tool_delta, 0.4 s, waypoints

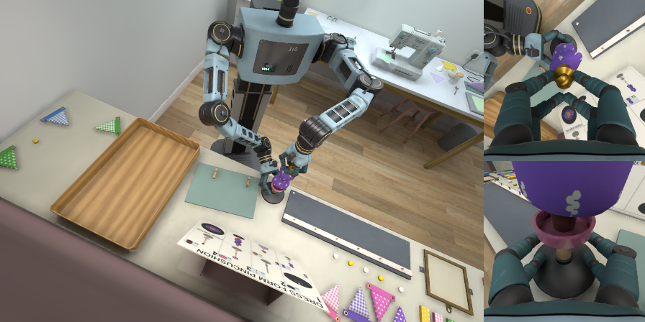R 306 896 401, 34 34 -88, -93 0 -36, 59, tips 19 -38 131, 19 38 131, -19 37 131, -19 -38 131. L 290 668 391, 0 100 -1, 50 -1 -86, 22, tips 19 18 131, 19 -20 131, -19 -6 127, -19 6 127. Base. Camera 937, 14 85 51, 99 -16 0

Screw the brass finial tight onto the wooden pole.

R492501503500498500501t500500500i500500500m500494501r500507500 L509485500500501620486t500488496i500521492m500506497r500494497 B500501500
